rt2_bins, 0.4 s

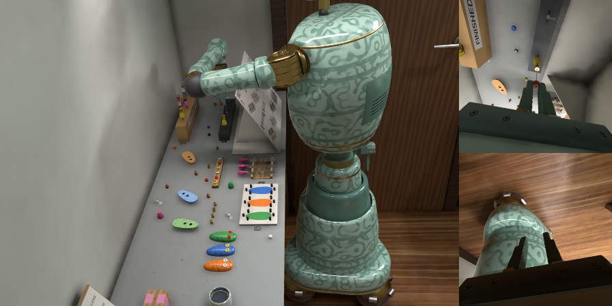R 52 -325 470, -23 30 -93, -80 -60 1, 30. L 446 165 959, -15 22 -96, -82 -58 0, 11. Base. Camera -776 1351 1866, 59 -58 -56, -75 -66 -11

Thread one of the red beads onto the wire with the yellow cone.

0 128 128 128 128 128 128 185 129 128 123 128 128 128 254 128 128 128
